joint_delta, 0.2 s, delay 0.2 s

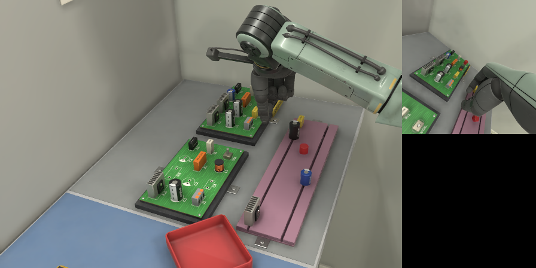R joints 3 4 104 -36 -100 73, 515 -137 99, 0 1 -100, 10 -100 -1, 10, tips 19 36 149, 21 77 150, 8 52 87, -14 48 79. Torso joints 729. Base. Camera 217 639 603, 43 -71 -56, -87 -48 -7

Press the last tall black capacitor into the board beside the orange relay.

R570441566511538433499t500500500i500500500m499500503r500500501 B500500500
